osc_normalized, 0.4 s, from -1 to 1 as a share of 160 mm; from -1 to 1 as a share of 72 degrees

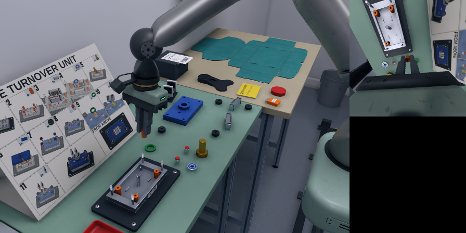R 554 236 979, 2 10 -99, 99 -15 0, 12. Base. Camera 157 808 1467, 39 -74 -54, -88 -48 1

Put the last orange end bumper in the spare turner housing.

[-0.109, 0.277, -0.249, -0.003, -0.001, 0.098, 0.99, 0.000, 0.000, 0.000]
